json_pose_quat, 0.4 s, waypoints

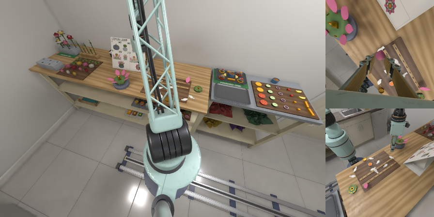R 420 -622 160, -4 4 -100, -66 -76 -1, 37. Base. Camera 2 141 745, 18 -55 -81, -95 -31 0
{"arm": {"position": [0.420, -0.622, 0.160], "rotation": [0.013, -0.936, 0.350, 0.024], "gripper": 0.037}, "base": [0.000, 0.000, 0.000]}

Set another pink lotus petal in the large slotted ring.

{"arm": {"position": [0.566, -0.574, 0.165], "rotation": [0.007, -0.989, 0.145, 0.005], "gripper": 0.028}}
